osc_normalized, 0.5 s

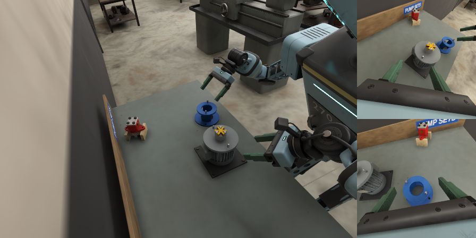R 430 -373 150, 73 24 -64, 31 -95 -1, 110. L 420 43 230, 50 -59 -64, -76 -65 1, 70. Base. Camera 660 361 715, -5 -72 -69, -98 18 -11

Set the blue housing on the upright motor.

[-0.073, 0.035, -0.214, -0.024, 0.085, -0.060, -1.00, 0.000, 0.000, 0.000, 0.000, 0.000, 0.000, -0.28, 0.000, 0.000, 0.000]
